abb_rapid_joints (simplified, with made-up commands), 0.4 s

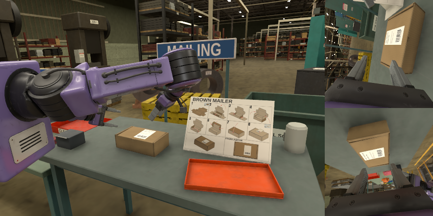R joints 125 73 41 87 -20 -69 -57, 544 -376 190, 25 59 -76, -93 38 0, 60. L joints 54 10 104 93 -5 53 -45, 556 -175 169, 68 -61 -40, -39 16 -91, 60. Torso joints 832. Base. Camera -354 -549 476, 95 15 -27, 14 -99 -4
T_ROB_R: MoveAbsJ [124.7,73.3,40.9,87.2,-20.3,-69.1,-56.9], v10, fine, tool0;
T_ROB_R: g_MoveTo 60.1;
T_ROB_L: MoveAbsJ [54.0,10.3,104.5,93.1,-4.8,52.8,-45.3], v10, fine, tool0;
T_ROB_L: g_MoveTo 59.6;
Set_torso [831.9];
Set_base [0.0,0.0,0.0];

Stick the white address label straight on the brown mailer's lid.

Stop;
